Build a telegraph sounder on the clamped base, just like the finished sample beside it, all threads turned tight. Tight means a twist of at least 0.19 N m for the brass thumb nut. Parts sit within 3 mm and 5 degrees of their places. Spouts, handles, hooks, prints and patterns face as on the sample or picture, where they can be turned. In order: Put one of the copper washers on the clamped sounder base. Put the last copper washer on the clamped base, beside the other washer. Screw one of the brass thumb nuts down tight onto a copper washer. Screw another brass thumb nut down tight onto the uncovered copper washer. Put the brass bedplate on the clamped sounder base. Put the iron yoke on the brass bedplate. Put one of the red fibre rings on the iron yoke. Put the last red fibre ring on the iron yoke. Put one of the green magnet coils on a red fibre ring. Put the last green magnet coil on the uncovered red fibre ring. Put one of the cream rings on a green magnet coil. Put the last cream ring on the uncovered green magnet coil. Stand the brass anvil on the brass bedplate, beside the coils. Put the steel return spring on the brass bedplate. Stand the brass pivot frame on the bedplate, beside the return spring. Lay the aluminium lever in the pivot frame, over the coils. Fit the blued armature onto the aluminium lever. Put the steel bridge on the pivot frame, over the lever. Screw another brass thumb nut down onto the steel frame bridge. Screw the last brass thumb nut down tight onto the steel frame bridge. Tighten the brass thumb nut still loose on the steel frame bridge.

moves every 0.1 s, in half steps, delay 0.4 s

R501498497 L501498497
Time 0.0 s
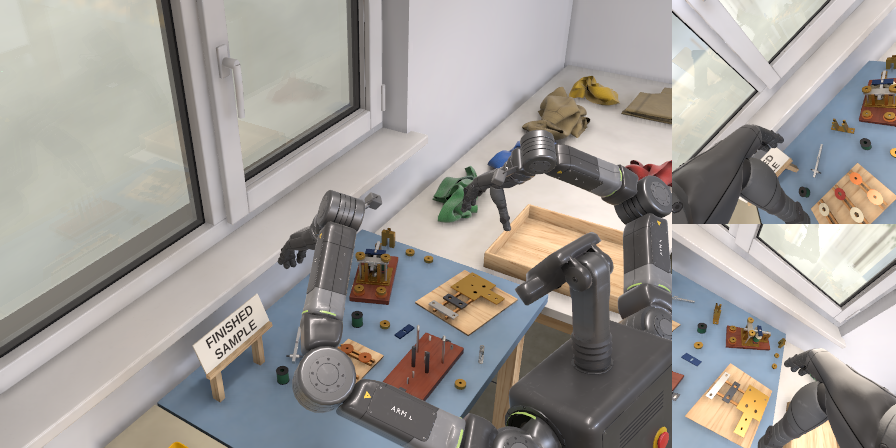C533 R576727603500600500433500574096t515488623i521606624m504606625r487607622l472604602e661717596 L481726553500600500567500426096t515512623i521394624m504394625r487393622l472396602e487717467

hold
R499500494498500501500
R494502490493498504500
R490504483488496507500
R488506477485496509500e503504501
R483508468479496512500e509504499
R479508461472496516500e510508501
R477508453467494519500e508512502
R477504449463494520500e511514503
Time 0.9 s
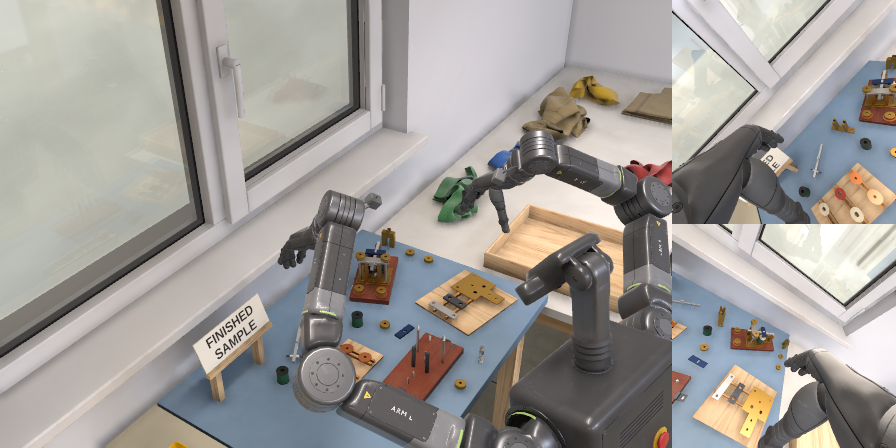C533 R574729600496600492432503573096t515488623i521606624m504606625r487607622l472604602e662718596 L481726553500600500567500426096t515512623i521394624m504394625r487393622l472396602e487717467

R475500443455496522500e511516503
R475490438449498523500e513514502
R477484434442500523500e514514501
R477472434435504524500e517518501
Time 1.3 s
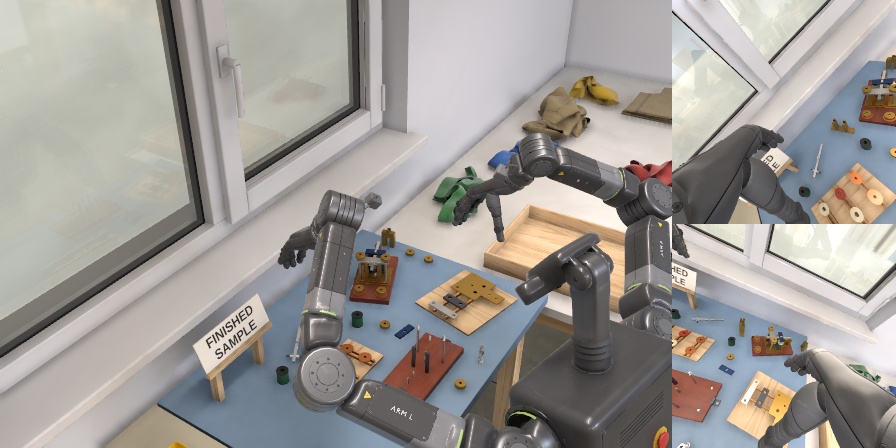C533 R570730591486595473428509569096t515488623i521606624m504606625r487607622l472604602e664720596 L481726553500600500567500426096t515512623i521394624m504394625r487393622l472396602e487718467

R479462438428506524500e517520501
R482448446421508524500e517522501
R486436457416512522500e519524500
R488426472410514521500e519526500
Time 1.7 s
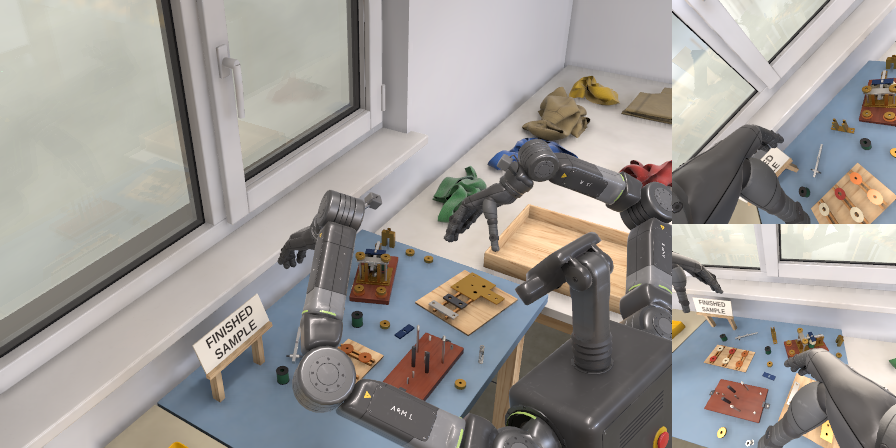C533 R564727577472574439425523562096t515488623i521606624m504606625r487607622l472604602e667723597 L481726553500600500567500426096t515512623i521394624m504394625r487393622l472396602e487717467

R491420493404516518500e522524498
R494416517395520516500e524524497
R497422541391522512500e526526496
R500430567390524510500e525524495
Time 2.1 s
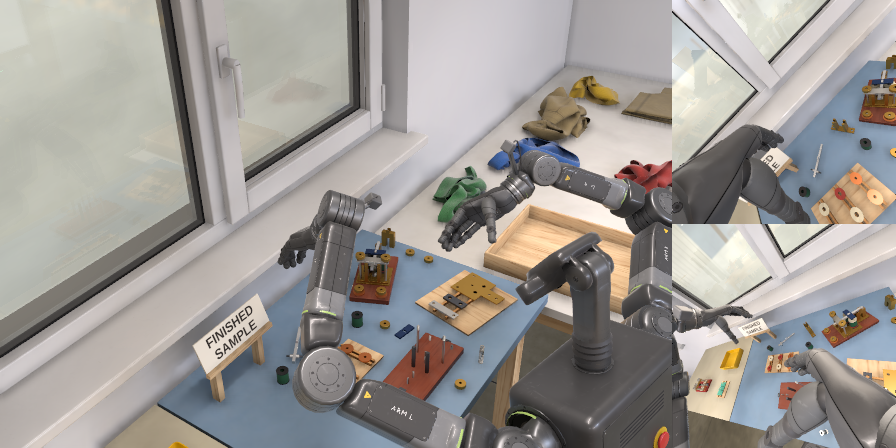C533 R560714566458524413424543549096t515488623i521606624m504606625r487607622l472604602e671728597 L481726553500600500567500426096t515512623i521394624m504394625r487393622l472396602e487718467

R501448592385526506500e524522493
R506470615379528504500e523522491
R504484609390524503500e516518495
R497480581410518505500e498510504
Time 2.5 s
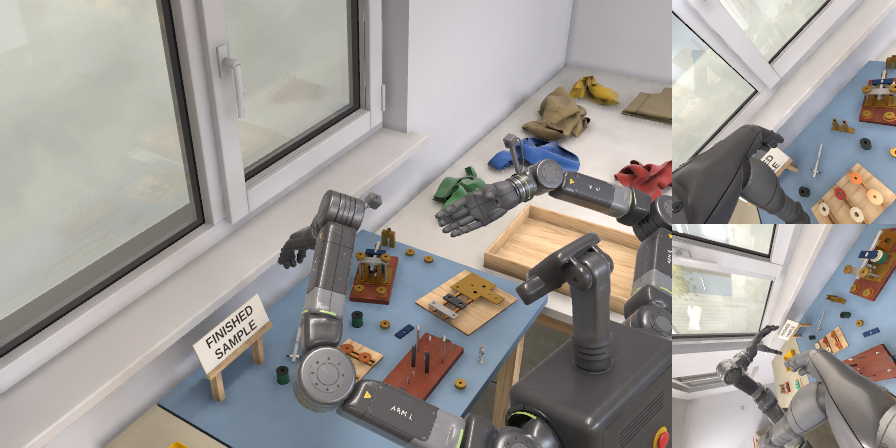C533 R558695572447456428424562518096t515488623i521606624m504606625r487607622l472604602e676732596 L481726553500600500567500426096t515512623i521394624m504394625r487393622l472396602e487717467

R487480552424512505500e483506510
R480492540431510501500e478500513
R478512537431510494500e476502510
R475532536427508487500e477506512
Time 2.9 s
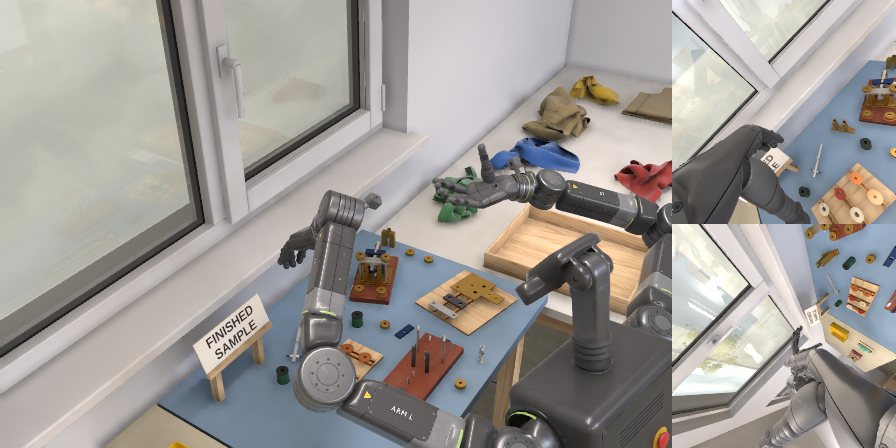C533 R558688597441420493422559481096t515488623i521606624m504606625r487607622l472604602e679736595 L481726553500600500567500426096t515512623i521394624m504394625r487393622l472396602e487718467

R473550541414504481500e476496510
R473566541402504477500e476484507
R477578532399506474500
R481582511400506473500
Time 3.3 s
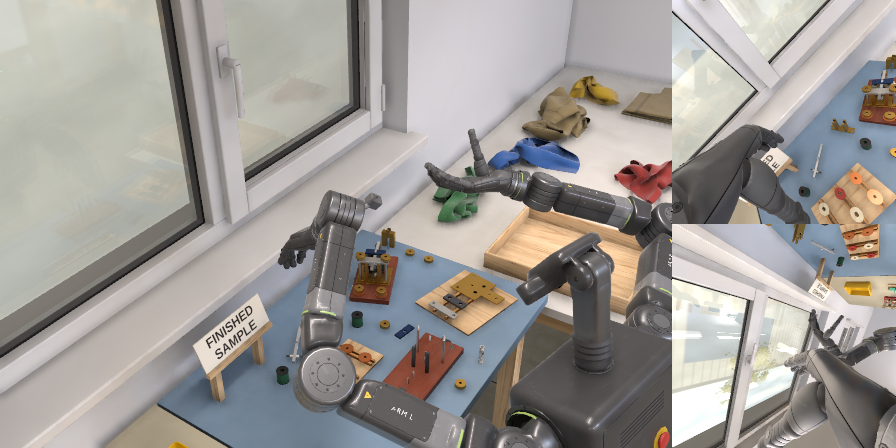C533 R554688608441429538420545460096t515488623i521606624m504606625r487607622l472604602e674736597 L481726553500600500567500426096t515512623i521394624m504394625r487393622l472396602e487718467

R493586500404508471500
R513582502409514468500e488482500 Le501498502
R533578504414520465500e496484498
R545570494420520464500e498486497
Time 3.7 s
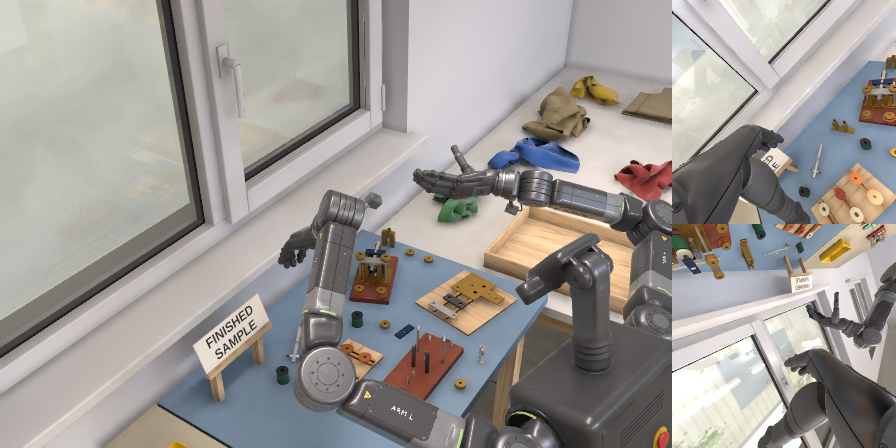C533 R548705618435480573424522439096t515488623i521606624m504606625r487607622l472604602e670733599 L481726553500600500567500426096t515512623i521394624m504394625r487393622l472396602e487717467

R549560478422516463500e495488499
R553546471430514465500e501490497
R560532471438512467500
R565524476448512468500
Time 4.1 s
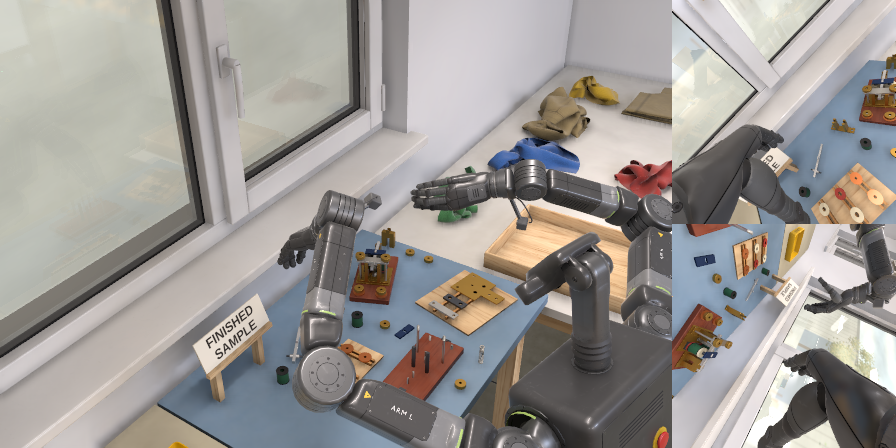C533 R554727618449551570419498442096t515488623i521606624m504606625r487607622l472604602e668730598 L481726553500600500567500426096t515512623i521394624m504394625r487393622l472396602e487717467

R565512476454510469500
R561506473459506473500
R555500472462504476500
R549498473469502479500
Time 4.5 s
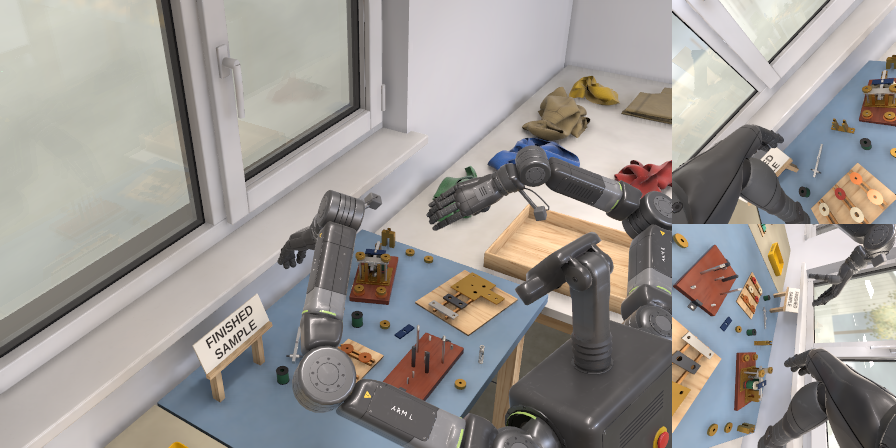C533 R566737612471586541413494452096t515488623i521606624m504606625r487607622l472604602e669729598 L481726553500600500567500426096t515512623i521394624m504394625r487393622l472396602e487717467

R544494476473500481500
R539492479476500484500
R531490482481500488500e502490496
R526492485488500491500
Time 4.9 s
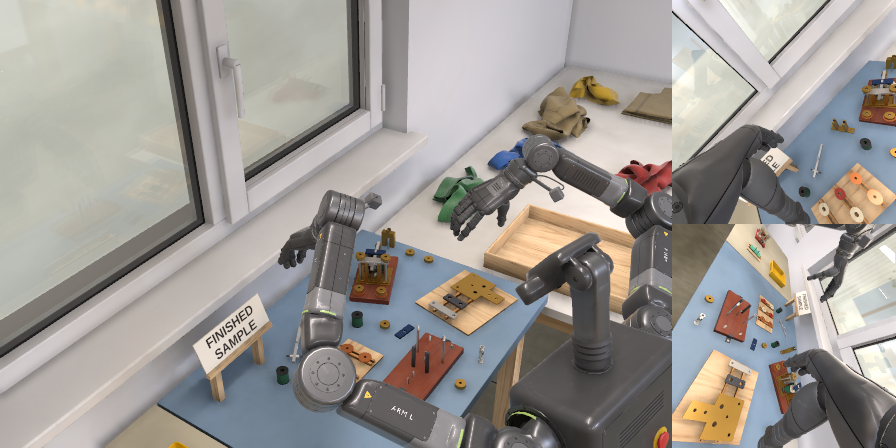C533 R578739606487597519411497455096t515488623i521606624m504606625r487607622l472604602e671728597 L481726553500600500567500426096t515512623i521394624m504394625r487393622l472396602e487717467

R518494487491500493500
R509494492495498496500
R502496496
R501498497499500498500
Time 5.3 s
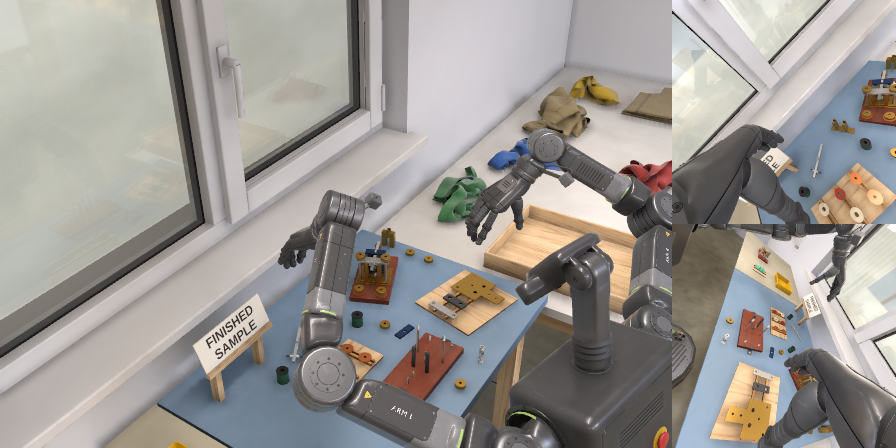C533 R586738602497600503410499456096t515488623i521606624m504606625r487607622l472604602e672728596 L481726553500600500567500426096t515512623i521394624m504394625r487393622l472396602e487717467

hold
hold
hold
hold
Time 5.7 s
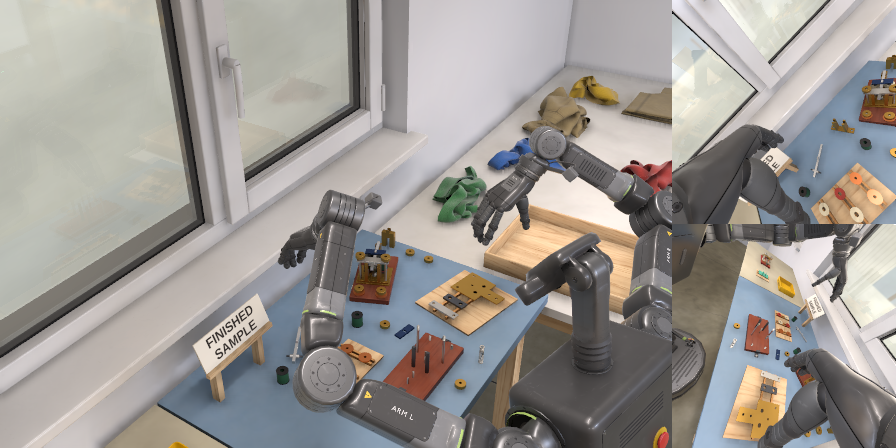C533 R588737601500600500411500455096t515488623i521606624m504606625r487607622l472604602e672727596 L481726553500600500567500426096t515512623i521394624m504394625r487393622l472396602e487717467

R500496496
hold
R500496496
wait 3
Li501500500r500507501l500501500
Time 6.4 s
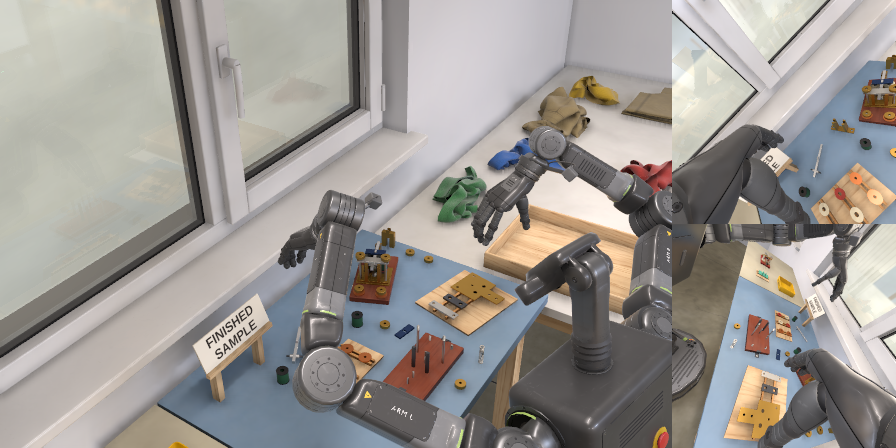C533 R588737600500600500411500455096t515488623i521606624m504606625r487607622l472604602e672727596 L481726553500600500567500426096t515512623i521394624m504394625r487393622l472396602e487717467

Li502500500m501500500r500533498l502518507
Lm502500500r501561474l505549500
Li502500500r502553453l507561474
Lr499527452l504541454
Lr501506475l501513463
Lr501501494l500500482
Lr501500498
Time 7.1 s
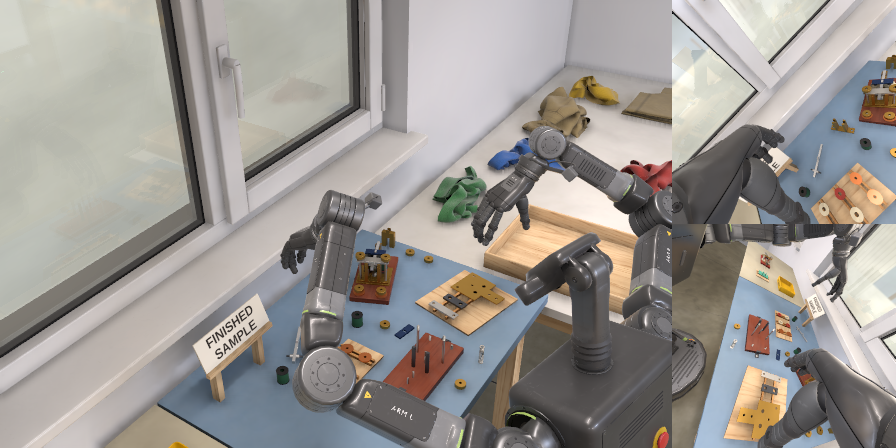C533 R588737600500600500411500455096t515488623i521606624m504606625r487607622l472604602e672727596 L481726553500600500567500426096t515512623i523395624m505394625r490446606l476435607e487717467

L501500497t500495501i500508501m500505500r501499496l501500497
L503504498500504500500t500490501i500514501m500511500
L508512498500510500500t500489501i500513500m500512500
L511520498500516500500t500487500i500511500m500512500
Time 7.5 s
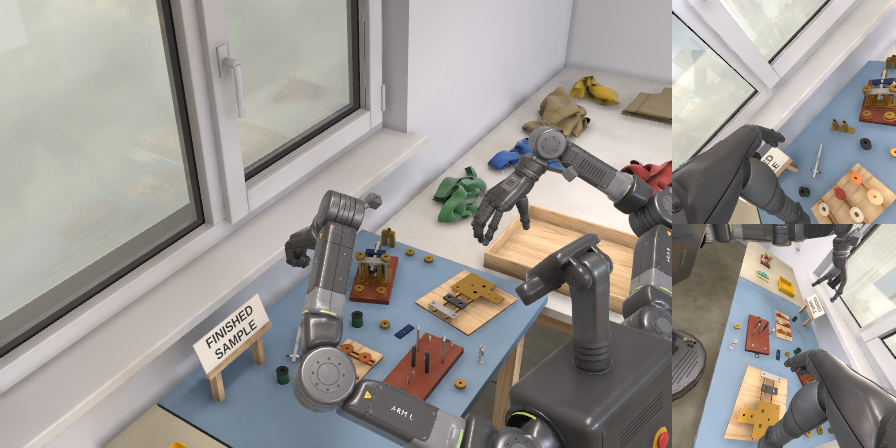C533 R588737600500600500411500455096t515488623i521606624m504606625r487607622l472604602e672727596 L481726553500600500567500426096t515512623i524395624m506394625r490460571l478461562e487717467

L515530498502522499500t500488500i500512500m500512500
L521542499503528501500t500488500i500512500m500512500
L523550500501532502500t500487500i500512500m500512500
L523552500500536500500t500489500i500505500m500511500
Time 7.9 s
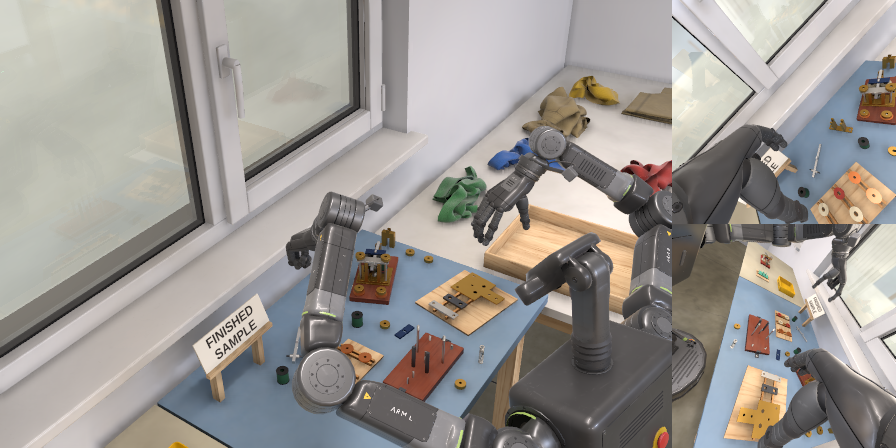C533 R588737600500600500411500455096t515488623i521606624m504606625r487607622l472604602e672727596 L482728553500600500563500423079t515501624i524410625m506406625r491459567l479461560e486719466

L525552499502536499500t500497500i500504500m500505500
L525552499502536499500t500498500m500504500
L526552501502536499500m500501500
L526554501500536500500t500491499i499505499m500505499r499500498l500500498
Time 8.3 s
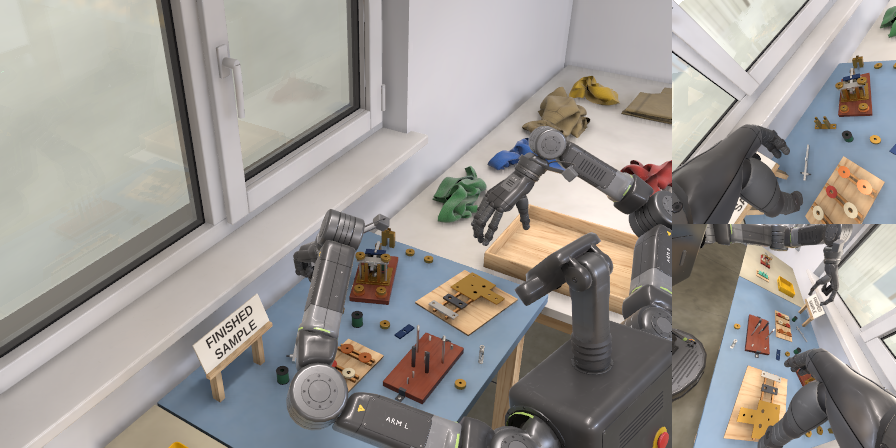C533 R588737600500600500411500455096t515488623i521606624m504606625r487607622l472604602e672727596 L486737553499600500546501411047t515485624i524425625m506421625r491459567l479461560e483727463

L526554501500536500500t500498500i499500500m501500500r500500499l500500499e494532490
L526552501502538499500i500499500
L525552499502536499500r500500501l500500501
L523554500502536499500t500501500
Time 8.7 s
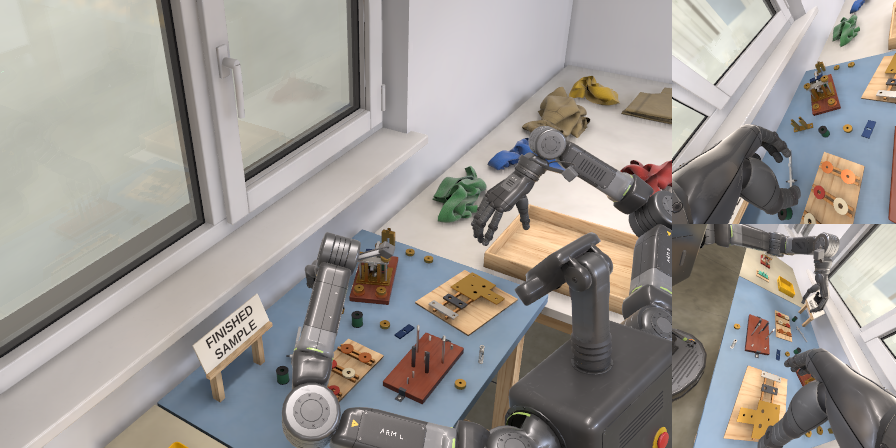C533 R588737600500600500411500455096t515488623i521606624m504606625r487607622l472604602e672727596 L491749554500600501521501402040t515482624i524427625m506426625r490459566l479461560e481735460

L524552502502536499500
L526552501502536499500
L526554501502536499500
L525552499500536500500
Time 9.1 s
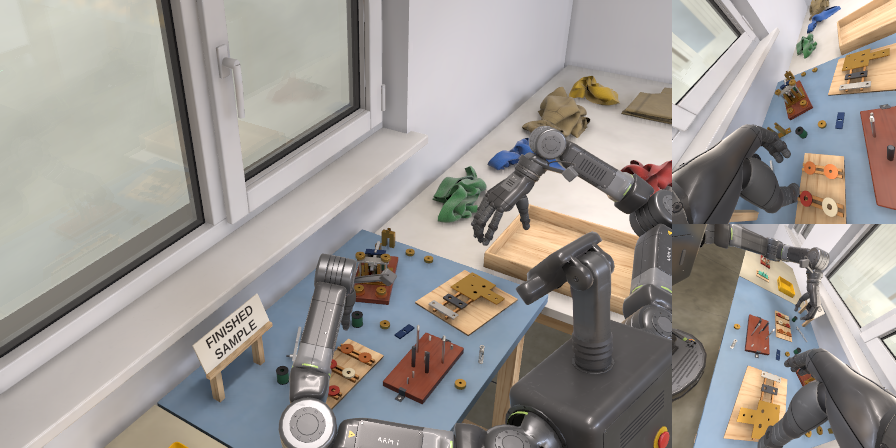C533 R588737600500600500411500455096t515488623i521606624m504606625r487607622l472604602e672727596 L497760554500600502494502400038t515480624i524427625m507426625r490460566l479461559e480743459

L522546501500532500500
L519538500502526499500
L513528499502520499500e500514504
L508518498500514500500
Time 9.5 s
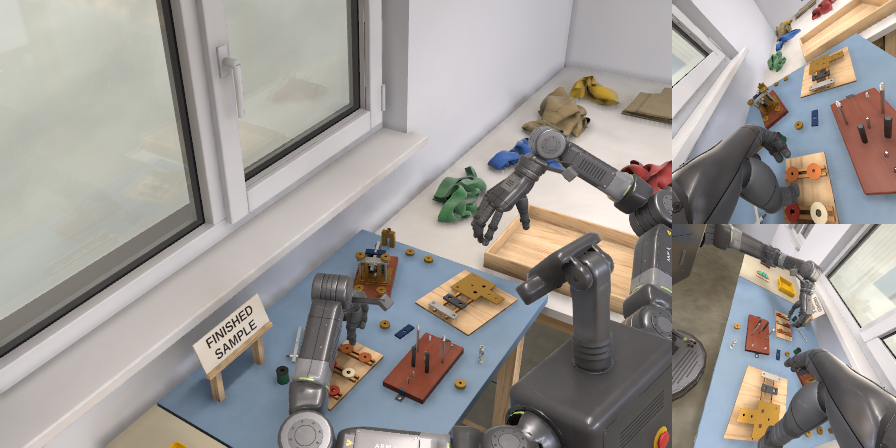C533 R588737600500600500411500455096t515488623i521606624m504606625r487607622l472604602e672727596 L503773555501600502465503406038t515480624i524427625m507426625r490460566l479461560e480750460

L503508498
L503502498500502500500
hold
hold
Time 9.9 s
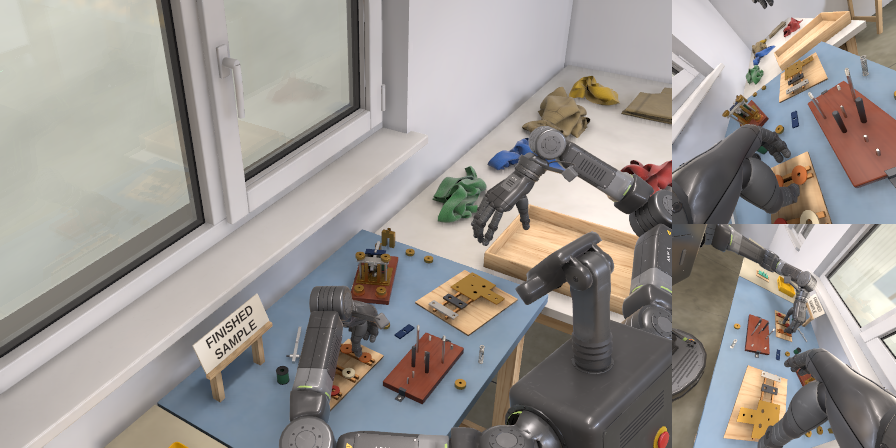C533 R588737600500600500411500455096t515488623i521606624m504606625r487607622l472604602e672727596 L505780556502600503452503413038t515480624i524427625m507426625r490460566l479461560e480754461

hold
hold
hold
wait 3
L501496497
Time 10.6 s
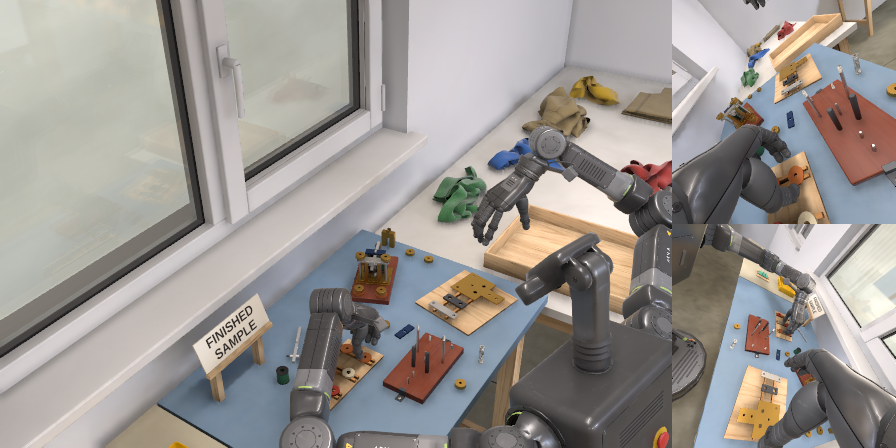C533 R588737600500600500411500455096t515488623i521606624m504606625r487607622l472604602e672727596 L506780556502600502450503413038t515480624i524427625m507426625r490460566l479461560e480754461

hold
L501496497
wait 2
L500506496
L498516497
L498524497502500499500
L499526498
L499522498
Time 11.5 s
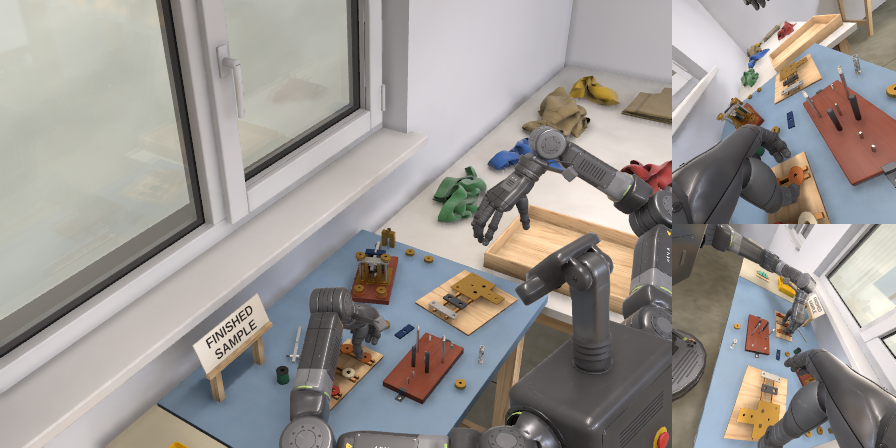C533 R588737600500600500411500455096t515488623i521606624m504606625r487607622l472604602e672727596 L506781555502600502450503413038t515480624i524427625m507426625r490460566l479461560e480754461

L499514498
L501508497
L501502497
hold
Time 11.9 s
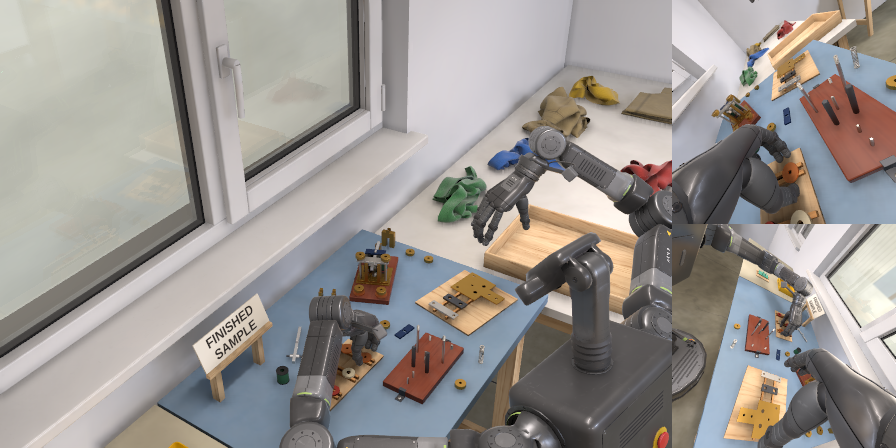C533 R588737600500600500411500455096t515488623i521606624m504606625r487607622l472604602e672727596 L506786556502600503450504413038t515480624i524427625m507426625r490460566l479461560e480757460

hold
L501500497
L501502497
hold
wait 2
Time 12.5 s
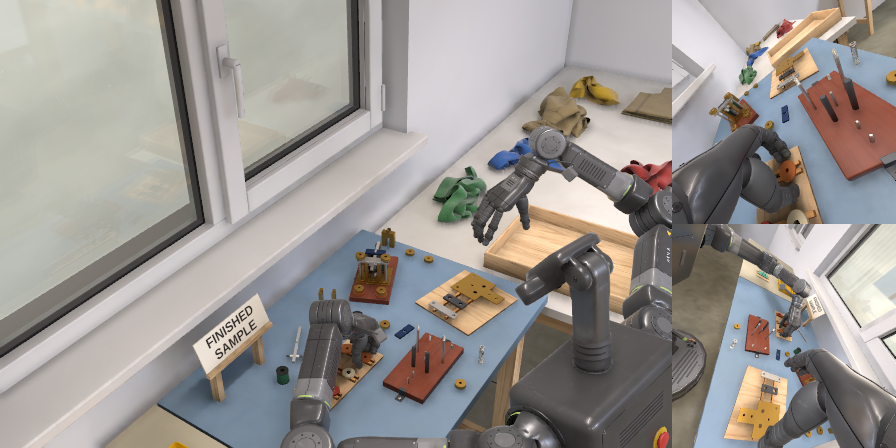C533 R588737600500600500411500455096t515488623i521606624m504606625r487607622l472604602e672727596 L506787555502600503450504413038t515480624i524427625m507426625r490460566l479461560e480758460

L501500497t500498500i500502500m500503500
L501498497t500495500i500504500m500505500
Li500504500m500505500
Lt500495500i500504500m500505500
Lt500496500i500504500m500505500
Lt500496500i500504500m500505500
Lt500496500i500504500m500505500
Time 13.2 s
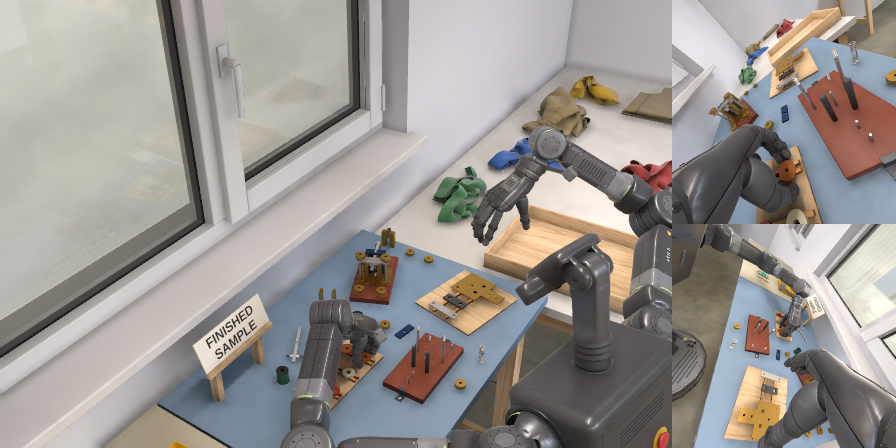C533 R588737600500600500411500455096t515488623i521606624m504606625r487607622l472604602e672727596 L505787555502600503450503413033t515477624i524430625m507430625r490460566l479461560e480758460

Lt500501500i500504500m499500500
Li500505500
Lt500494499i500501500m500504499
Lt501488498i499502499m500507498r500500498l500499498
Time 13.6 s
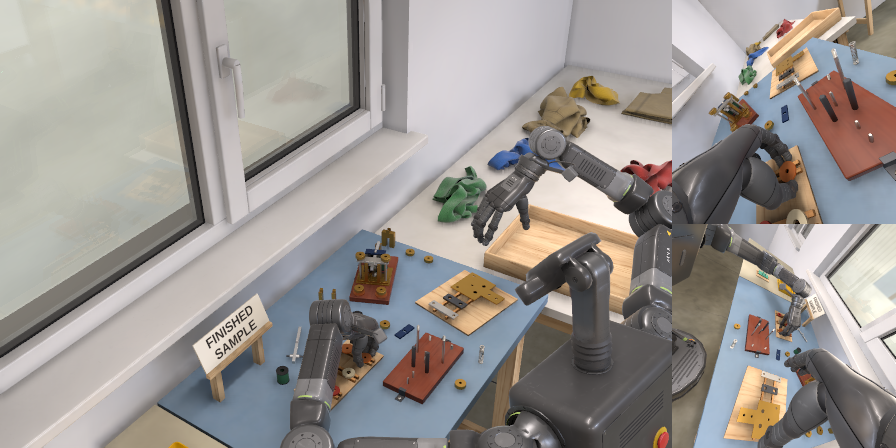C533 R588737600500600500411500455096t515488623i521606624m504606625r487607622l472604602e672727596 L506787555502600503450504413025t515475625i524435625m507435626r490460566l479461560e480758460

Lt501486497i499502499r500500497l501500497
Lt501488497i499504498r500500497l501499497
Lt501488497i500505498m500507497r500500497l501499497
Lm500508497r500500497
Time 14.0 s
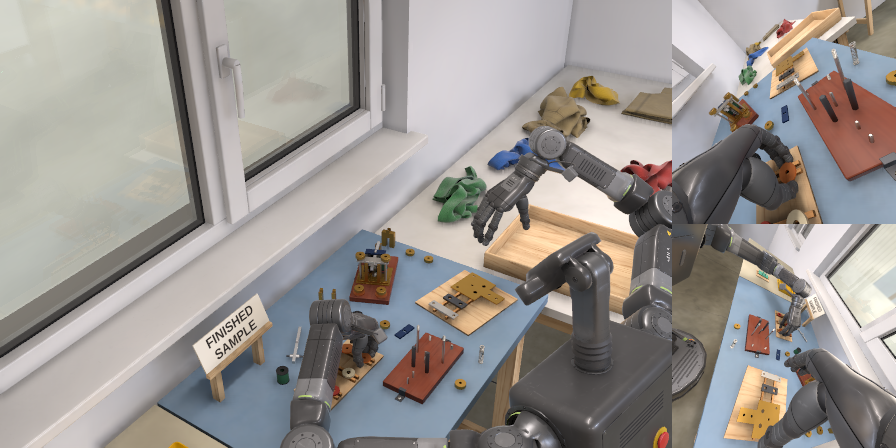C533 R588737600500600500411500455096t515488623i521606624m504606625r487607622l472604602e672727596 L506787555502600503450504413023t515475625i524437626m506436626r490460566l478461560e480758460

Lt501488497r500500497l500500498
Lt501487497r500500497l500500498
Ll500500498
L499492498r500499497l500499498
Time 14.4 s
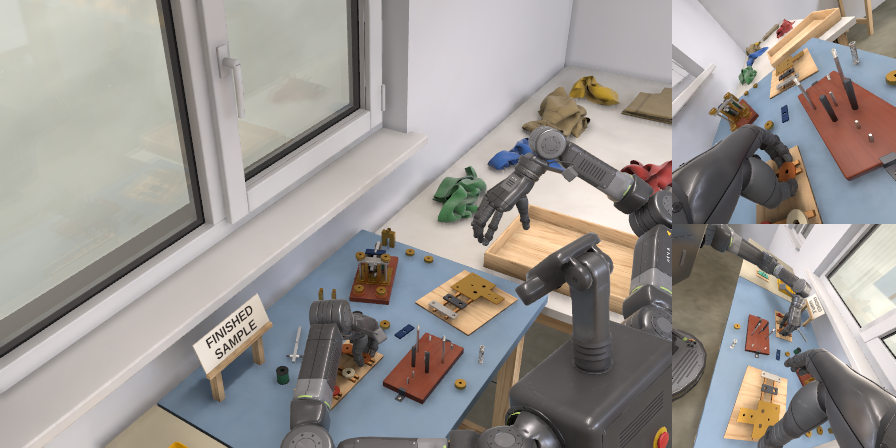C533 R588737600500600500411500455096t515488623i521606624m504606625r487607622l472604602e672727596 L506787555502600503450504413022t515473624i524437625m506436626r490460562l479460556e480758460

L501482497t501486496i499505499l500499498
L502466499m499508497
L507454500m499509497r499499499l500499499
L527444507500496500500
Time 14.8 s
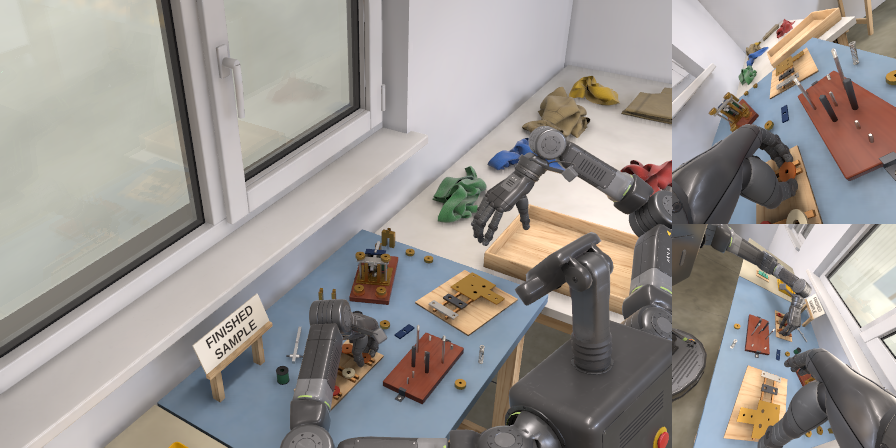C533 R588737600500600500411500455096t515488623i521606624m504606625r487607622l472604602e672727596 L506787555502600503450504413021t515473625i524437625m507436626r490460559l479460553e480757460

L551438516500490500500t501486496r500499499e504462530
L573440524500486500500t501485496r500499499e507458540
L585446526500484500500i499506498
R501498497 L594448528500482500500m500510496
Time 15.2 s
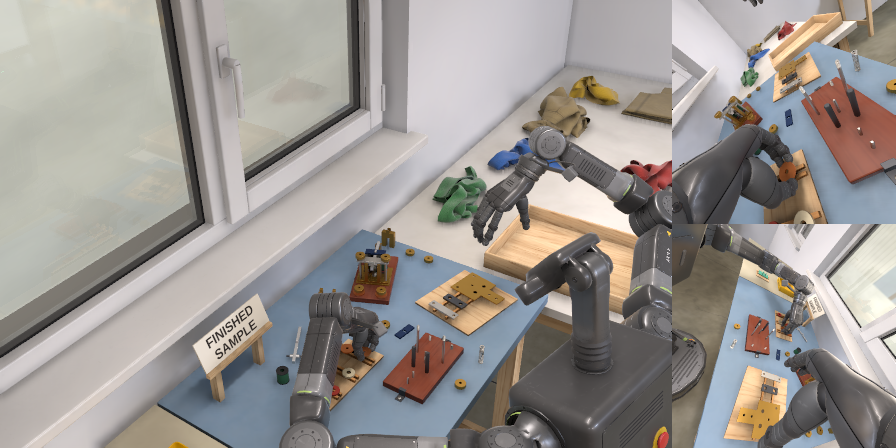C533 R588737600500600500411500455096t515488623i521606624m504606625r487607622l472604602e672727596 L506780556502600503450504413021t515473624i524437625m506436626r490458557l478458551e480754462

L592450529501482502500
L588458527501482502500
L582470524500482500500
L561502517502488499500e521480539
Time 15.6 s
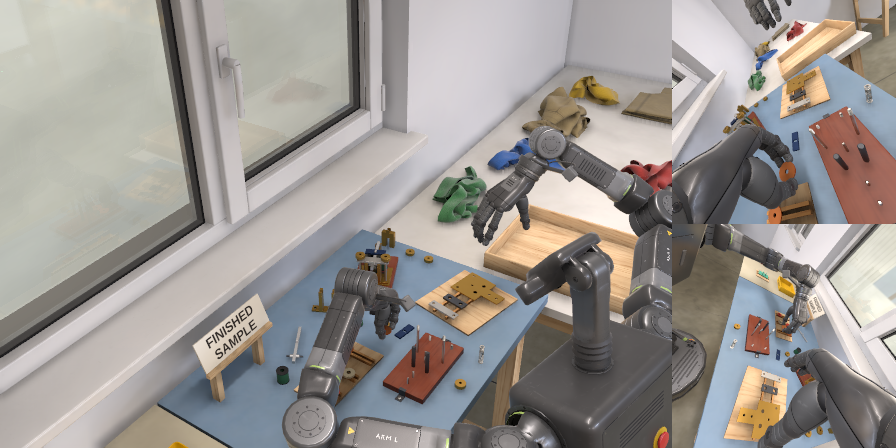C533 R588737600500600500411500455096t515488623i521606624m504606625r487607622l472604602e672727596 L522768561502600503460503409021t516472624i524437625m506436626r490457556l478458551e482745472

L538536510502492499500
L517558501
L506566499
L499562498
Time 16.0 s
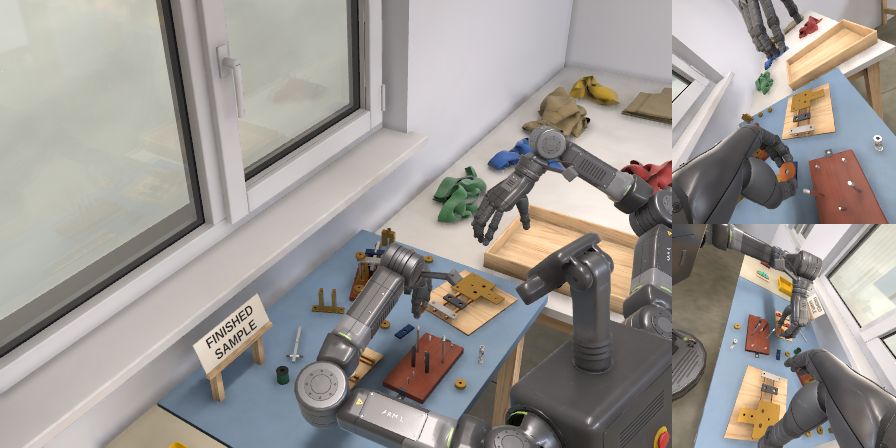C533 R588737600500600500411500455096t515488623i521606624m504606625r487607622l472604602e672727596 L540761567501600503472503404021t516472624i524438625m506436626r490457556l478458551e488738483

L499558498
L501542497
L501528497
hold
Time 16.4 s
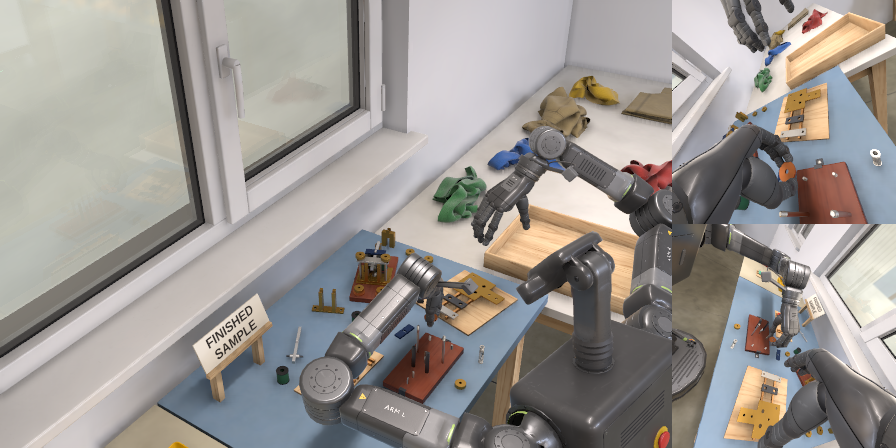C533 R588737600500600500411500455096t515488623i521606624m504606625r487607622l472604602e672727596 L543774568501600503474504404021t516472624i524438625m506436626r490457556l478458551e487744484

L498502497
hold
hold
hold
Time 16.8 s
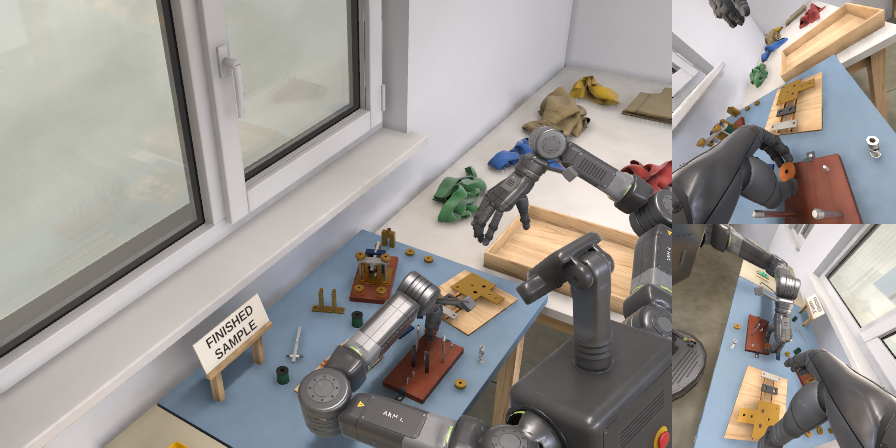C533 R588737600500600500411500455096t515488623i521606624m504606625r487607622l472604602e672727596 L544782568501600503474504404021t516472624i524438625m506436626r490457556l478458551e487749483

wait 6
L502502499
L503508501497500499500
L500512500t500485496
L499510498500500500500
L501506497
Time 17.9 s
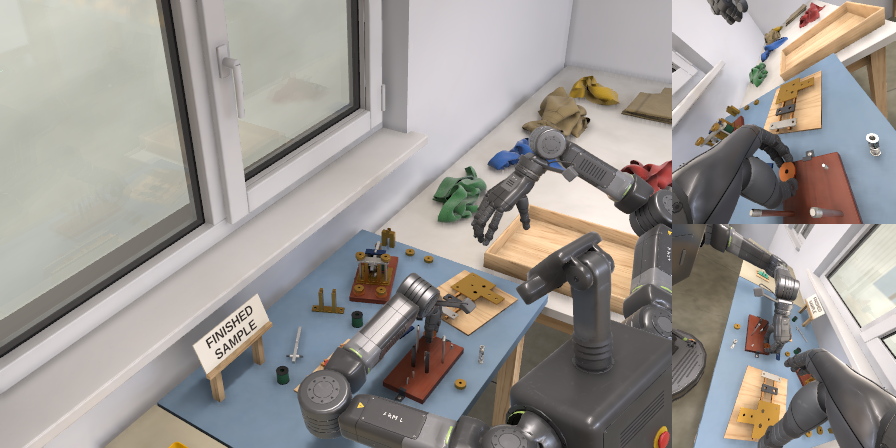C533 R588737600500600500411500455096t515488623i521606624m504606625r487607622l472604602e672727596 L543782568501600504474504404021t516472624i524438625m506436626r490457556l478458551e487749483

hold
L501498497
hold
Lt500489497i499504499m500508496
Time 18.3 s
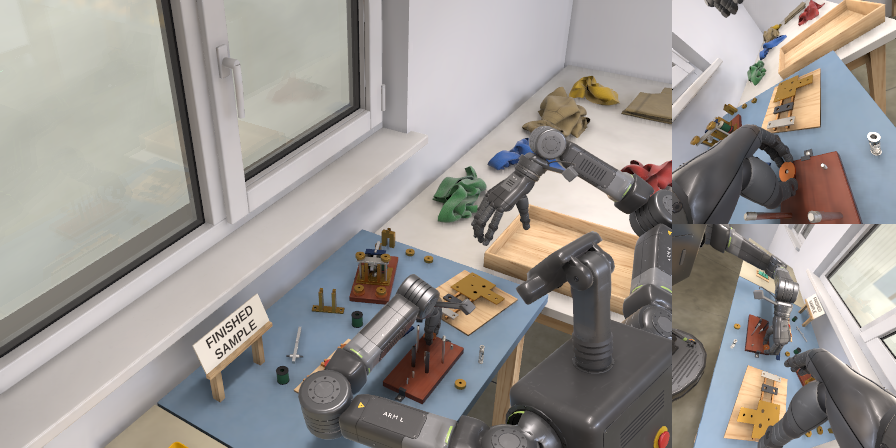C533 R588737600500600500411500455096t515488623i521606624m504606625r487607622l472604602e672727596 L543785569501600503474503404021t515473624i524438625m506436626r490457556l478458551e487750483

Lt500496499i500501500m500503499
Lt500501500i500499500m500499500
Lt500501500i500499500m500499500
Lt500501500i500498500m500498500
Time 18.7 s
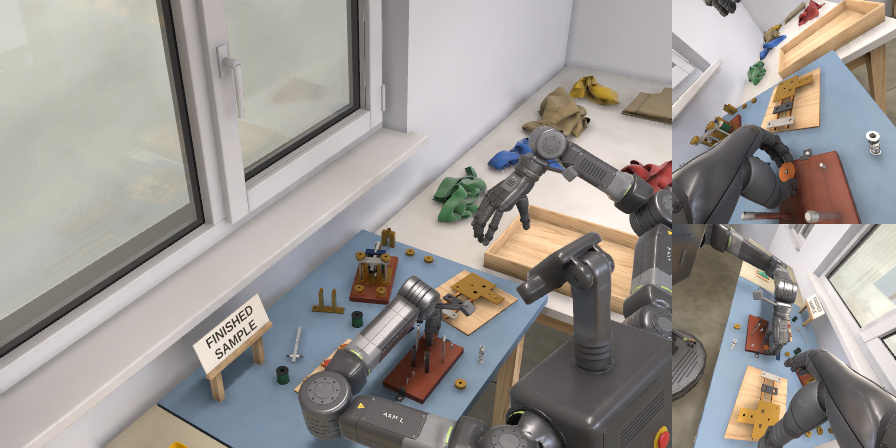C533 R588737600500600500411500455096t515488623i521606624m504606625r487607622l472604602e672727596 L544785569501600503474503404021t515473624i524438625m506436626r490457556l478458551e487750484

Lt500502500i500498500m500498500
Lt500506500i500494500m500493500r500501501l500501501
Lt500509500i500492500m500492500r500503503l500500503
Lt500508500r500502506l500501504
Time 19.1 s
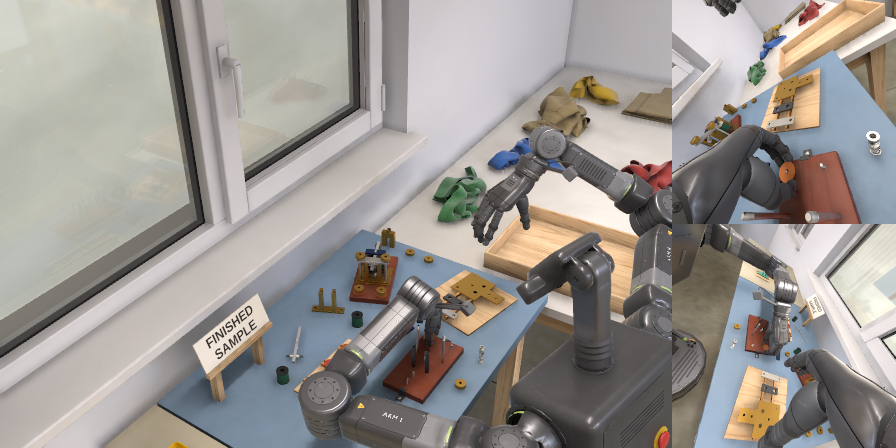C533 R588737600500600500411500455096t515488623i521606624m504606625r487607622l472604602e672727596 L544785569501600503474503404025t515474624i524436625m506434626r490457556l478458551e487750484

Lt500506500m500498499l501503504
Li499498500r500500503l501502505
Lr500500502
Lt501500500r500500502
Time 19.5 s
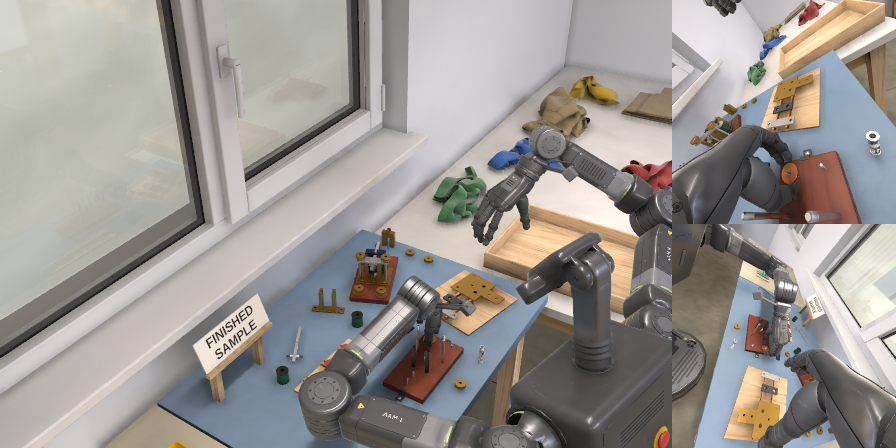C533 R588737600500600500411500455096t515488623i521606624m504606625r487607622l472604602e672727596 L544785569501600503474503404038t515481624i524429625m506427626r490460558l478458553e487750484

Lt500499500r500500502l500500502
Lr500500502
Lt500497500i500501500m500501500r500500502
L501490497t500496500
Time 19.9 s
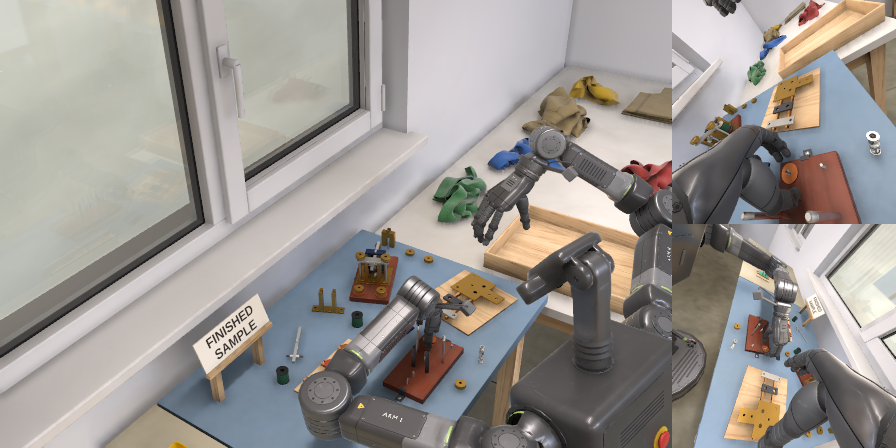C533 R588737600500600500411500455096t515488623i521606624m504606625r487607622l472604602e672727596 L544785569501600503474503404044t515484624i523426625m506426625r490460564l479461559e487750484

L501480497t500492499i500503499m500503499r500500499l501500498
L499466498t501487498i500506499m500506499r500500497
L499452498t501488498i500506499m500506499l501500497
L501432497t500504501i500497501m500497501r500500502l500500501e503458505
L500416496r500500502
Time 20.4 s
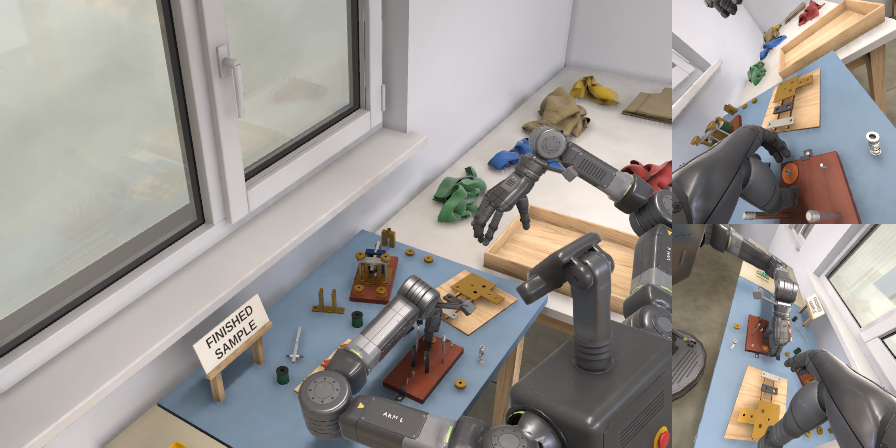C533 R588737600500600500411500455096t515488623i521606624m504606625r487607622l472604602e672727596 L544783569501600503474503404038t515480624i523427625m506427625r490460566l479461559e487749484

L491404496r500500502
L476410495500502500500
L447454492500508500500
L418504488500512500500
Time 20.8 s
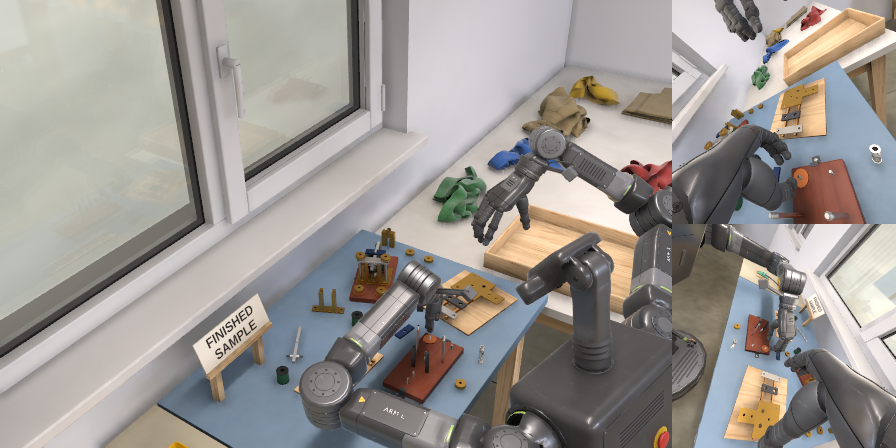C533 R588737600500600500411500455096t515488623i521606624m504606625r487607622l472604602e672727596 L543770569501600503474503404034t515477624i523428625m506428625r490460565l479461559e488742485

L404538487500514500500
L406546486500514500500
L409548489500514500500e484536461
L411548488500514500500e487532463
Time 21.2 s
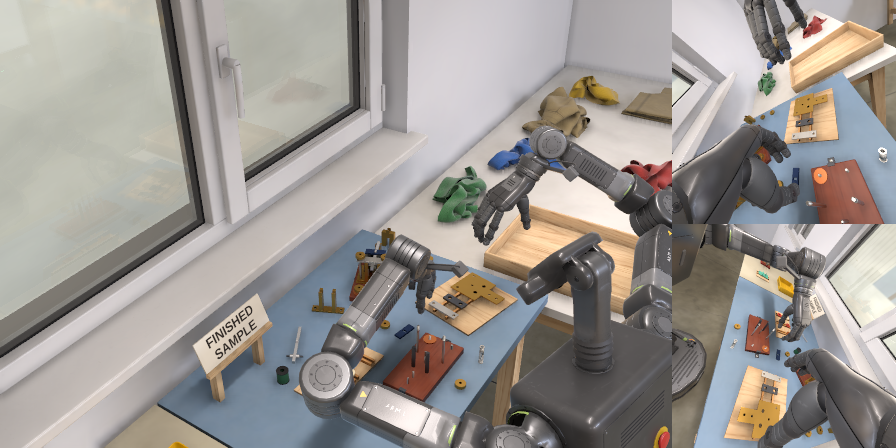C533 R588737600500600500411500455096t515488623i521606624m504606625r487607622l472604602e672727596 L534761568501600503469503405038t515479624i523427625m506427625r490460566l479461559e486739480

L411546488500514500500
L417544489501514502500
L428538489501512502500
L444530492500510500500
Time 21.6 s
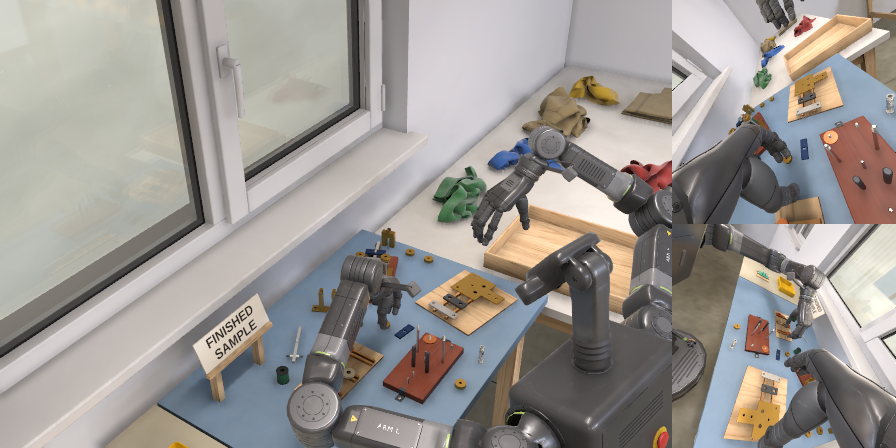C533 R588737600500600500411500455096t515488623i521606624m504606625r487607622l472604602e672727596 L514771565502600502459503409038t515479624i523427625m506427625r490460566l479461559e482747472

L462518495500506500500
L478510494
L491502496
L496500498
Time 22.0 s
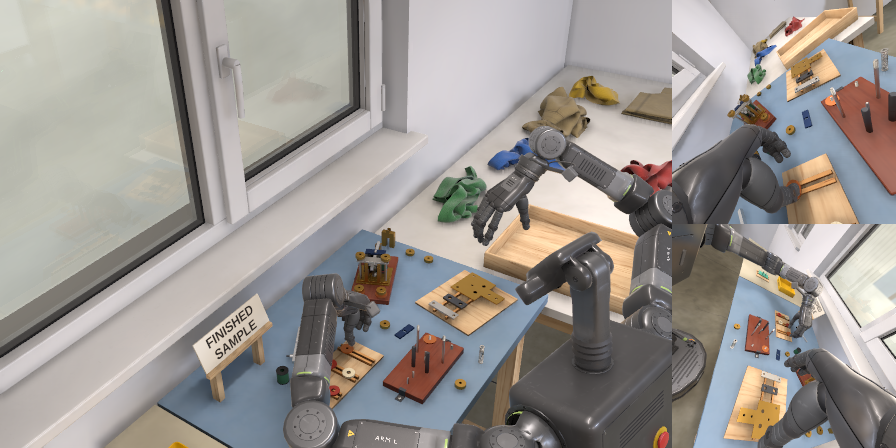C533 R588737600500600500411500455096t515488623i521606624m504606625r487607622l472604602e672727596 L499779564502600503452503413038t515479624i523427625m506427625r490460566l479461559e481753468

hold
hold
hold
hold
